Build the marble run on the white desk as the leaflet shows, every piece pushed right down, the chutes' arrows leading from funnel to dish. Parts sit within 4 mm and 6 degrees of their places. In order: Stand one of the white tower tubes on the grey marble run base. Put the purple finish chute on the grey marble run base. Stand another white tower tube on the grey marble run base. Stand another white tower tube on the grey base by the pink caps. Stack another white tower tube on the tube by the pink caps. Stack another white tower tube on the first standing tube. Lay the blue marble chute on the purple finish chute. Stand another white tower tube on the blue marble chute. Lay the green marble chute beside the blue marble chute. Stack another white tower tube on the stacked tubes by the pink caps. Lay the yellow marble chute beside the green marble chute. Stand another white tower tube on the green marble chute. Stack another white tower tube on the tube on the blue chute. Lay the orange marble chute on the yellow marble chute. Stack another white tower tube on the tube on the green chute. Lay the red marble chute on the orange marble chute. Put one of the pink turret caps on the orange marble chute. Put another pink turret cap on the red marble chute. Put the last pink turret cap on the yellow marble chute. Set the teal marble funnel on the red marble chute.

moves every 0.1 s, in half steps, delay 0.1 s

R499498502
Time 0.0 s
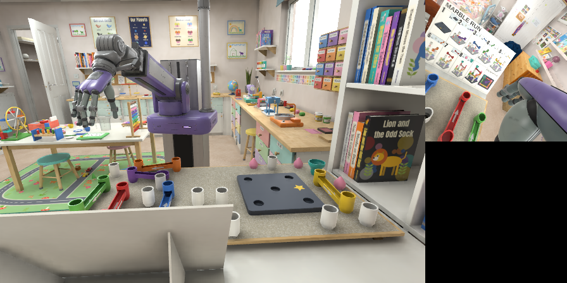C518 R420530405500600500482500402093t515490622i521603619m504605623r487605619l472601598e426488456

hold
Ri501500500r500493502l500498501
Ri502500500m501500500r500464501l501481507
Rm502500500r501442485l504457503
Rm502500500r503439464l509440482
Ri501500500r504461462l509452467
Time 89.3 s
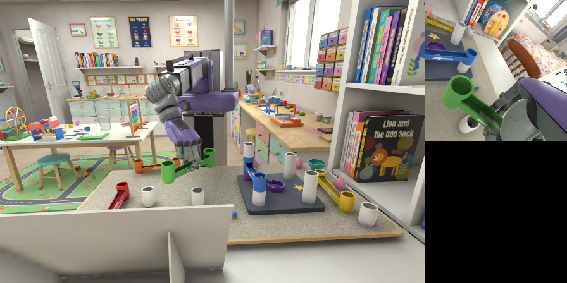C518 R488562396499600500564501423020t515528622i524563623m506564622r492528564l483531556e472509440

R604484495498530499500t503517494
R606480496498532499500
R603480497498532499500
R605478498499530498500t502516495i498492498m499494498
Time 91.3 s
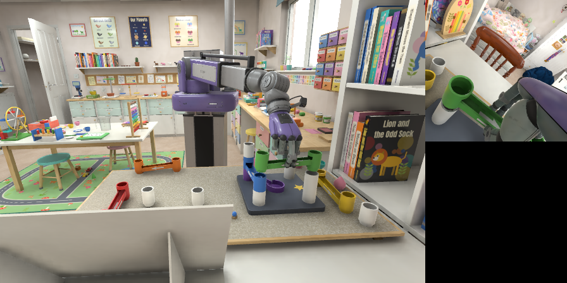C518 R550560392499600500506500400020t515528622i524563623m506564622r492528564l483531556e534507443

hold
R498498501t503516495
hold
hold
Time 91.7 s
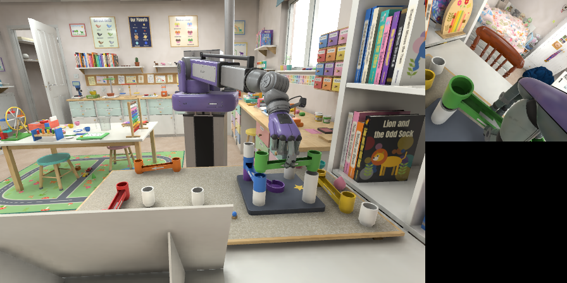C518 R550560392499600500506500400020t515528622i523563623m506564622r492528564l483531556e533508443

R498504501501504496500
R496510501502506492500
R496512501
R498510501
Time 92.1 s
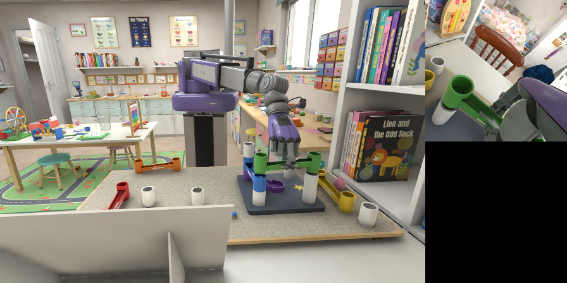C518 R550562392502600501504501400020t515528622i523563623m506564622r492528564l483531556e533509442

R499508502
R499510502
R498510501
R498510501
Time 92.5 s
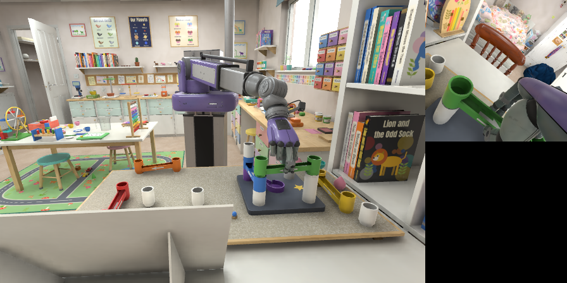C518 R550565392503600501504501400020t515528622i523563623m506564622r492528564l483531556e533512442

R498506501
hold
hold
hold
hold
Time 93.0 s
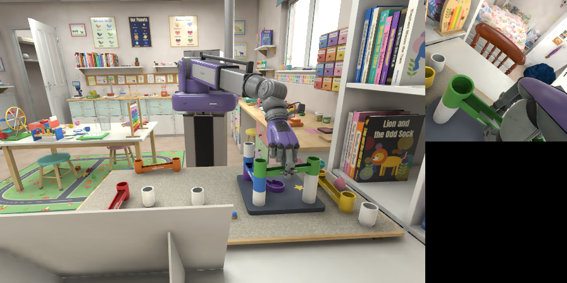C518 R550566392503600501504501400020t515528622i523563623m506564622r492528564l483531556e533512442

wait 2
Rt502516495i500493498
R498500501t501508498i500496499m500497499r500500499
R498498501t500499500i499500500m500501500r500500501
R499498502i499500500r499500500
Rt500499500i499500500m500501500r500500499
Ri500501500m500501500r500500499
R498498501t500499500i500501500m500502500
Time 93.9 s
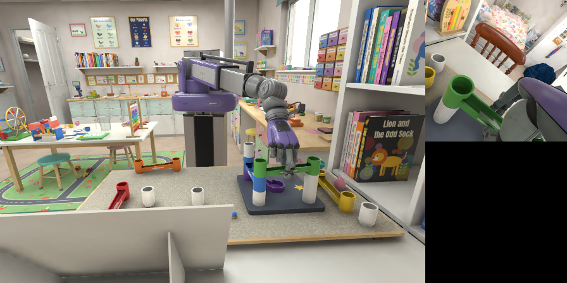C518 R550565392503600501504501400024t515526622i523565623m507566623r492528564l483531556e533512442

Rt500495500i500507500m500504500
Ri500504500
Rt500498500i500504500r500500503l500500502
R499494502t500501500r499501506l500500508
R498478501t500499500i501504500m500504500l500500510
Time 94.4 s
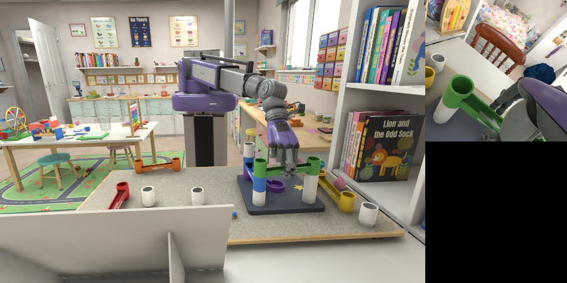C518 R550565392503600501504501400032t515522622i523570623m507569623r492528565l483531557e532512442

R496460501t500495500i501507500m500507500r499502508l500500505
R484442499t500492500i501509500m500510500r500502506l500500505
R465432498r500501503l500500504
R432450496r500501503l500501506
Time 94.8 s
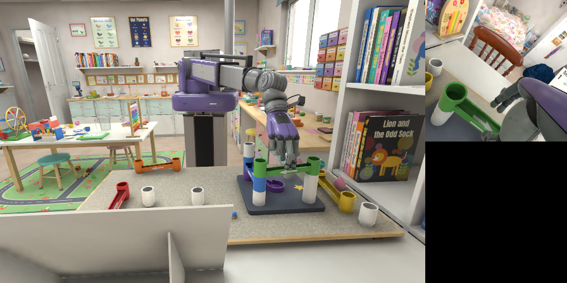C518 R547556392503600501504501400045t515518622i524578623m507578623r492531575l482531566e529502442

R404478494l500501502
R393502495500502500500l500501502
R394518498499502502500l500501502
R395528502499502502500
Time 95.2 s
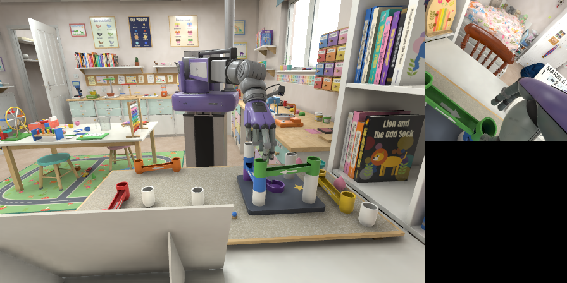C518 R531552391503600501503501400050t515515622i524580623m507580623r491531578l482532569e516501442

R394538506499502502500
R397544509499502502500
R401546510499504504500
R402546515
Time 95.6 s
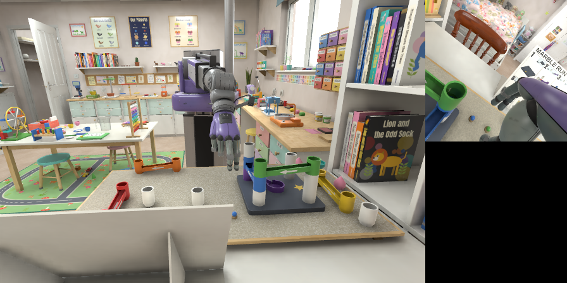C518 R506562392502600500502500400050t515515622i524580623m507580623r491531578l482532570e494510444

R405548518
R425550515499502502500
R448550512
R471542506
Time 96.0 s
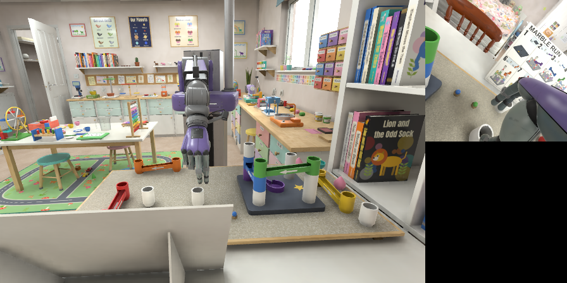C518 R488573395501600500500500400050t515515622i524580623m507580623r491531578l482532570e482519447

R489530503
R497516503
hold
hold
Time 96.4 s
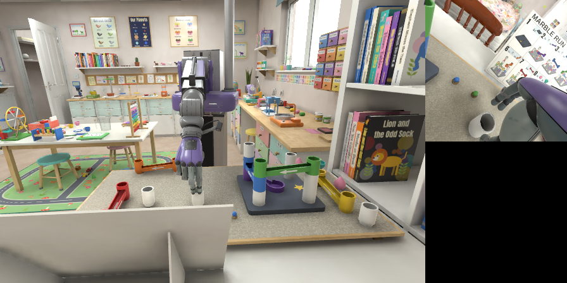C518 R486579395500600500500500400050t515515622i524580623m507580623r491531578l482532570e481522447

hold
R500510500
R500522500t500501500i500503500m500499500
R499528502t500504500i500499500m500496500
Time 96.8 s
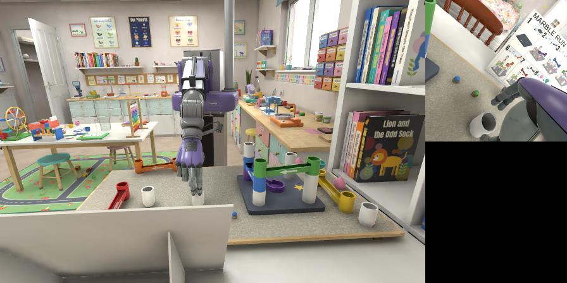C518 R486581395500600500500500400050t515515622i524581623m507580623r491531578l482532570e481524447

R499526502500502500500t500505500i500497500m500495500
R498518501t500508500i500493500m500492500
R498512501t500509500i500493500m500495500
R499506502i500494500m500495500
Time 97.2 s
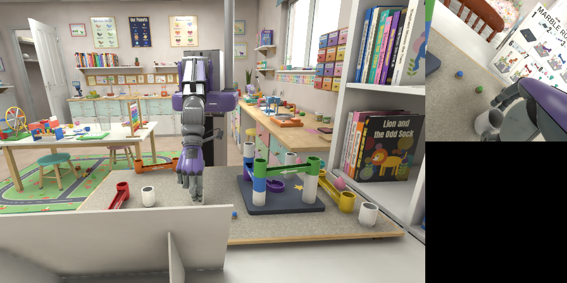C518 R486585395500600500499500400039t515521622i524576623m507574623r491531578l482532570e481528447

Rt500502499i500493499m500496500
Rt500503498i499494499m500498499
Rt501515495i499490498m499493497r500499496l501500498
Rt502524492i498488498m499490497l502499496
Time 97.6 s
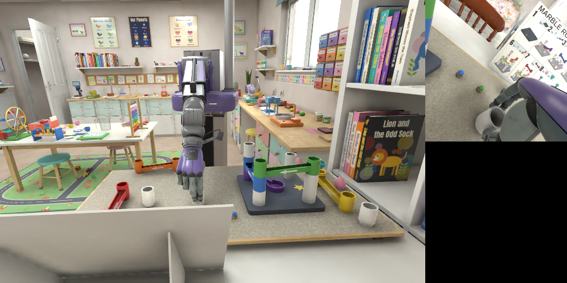C518 R486586395500600500499500400030t515525621i524570623m506570622r491531578l482532570e481529447

R498498501t502519494i499490498m500492497r500499496
Rr500499496l502499496
Rt502517495m500492498r500499496l501499496
R499494502t502515495i499491498r500499496l501499496
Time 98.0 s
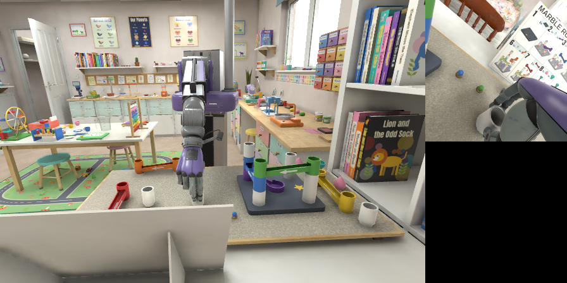C518 R486586395500600500499500400029t515526621i524569623m507570622r492530574l483531565e481529447

R499480502t502515496r500499496l501499496
R501462502t502514496i498492499m500493498r500499496l501500497
R512440508r500499496
R525424514t502514496m500494498r500499496l500501498
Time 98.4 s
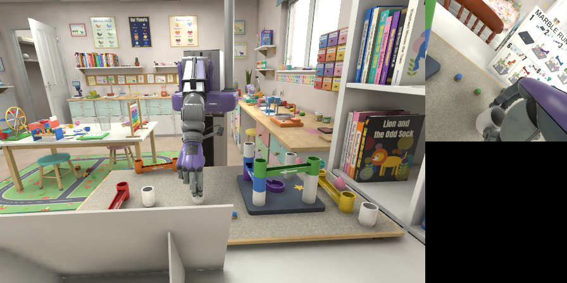C518 R487578396500600500499500400029t515526621i524570623m506570622r492529569l484530560e482522448

R547422524t502513496r500499496
R566426532t502514496r500500496l500501498
R578436538t502515496i499491498m500493498
R584444540t501516495r500500497
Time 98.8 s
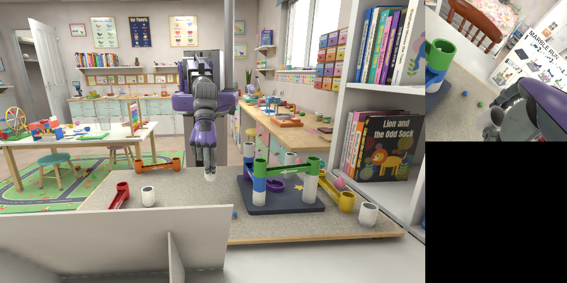C518 R501563402500600500499500400029t515526621i524570623m506570622r492528566l483531557e493509454

R590452541r500500497
R592460542
R593468544i499491498m499492497r500501498
R595476545
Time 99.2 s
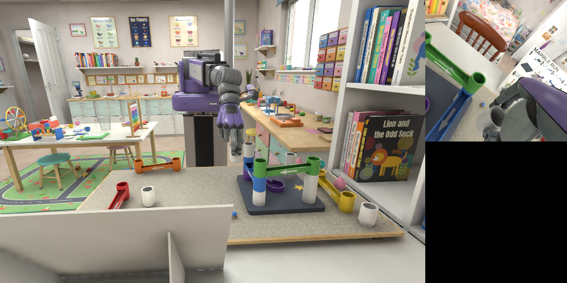C518 R518555409499600500499500400029t515526621i524569623m506570622r492528564l483531556e505504460

R597482546t502517495i499490498
R597486546t502519494m500492497
R597488546t502520494i499489498m500491497
R599490546
